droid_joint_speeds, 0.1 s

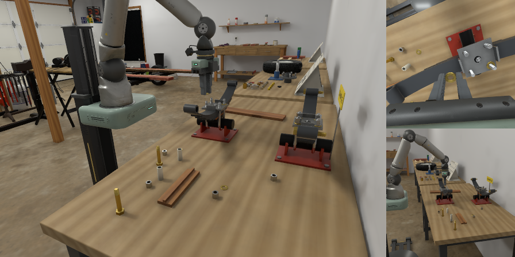R joints 22 19 27 113 -11 50 28, 487 11 1010, 1 0 -100, 28 96 0, 21. Torso joints 534. Base. Camera 829 -833 1216, -40 84 -37, 91 42 -3

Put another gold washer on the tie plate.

[-0.31, 0.04, 0.02, 0.20, -0.08, -0.23, 0.41, 1.00, 0.001, 0.000, 0.000, 0.00]
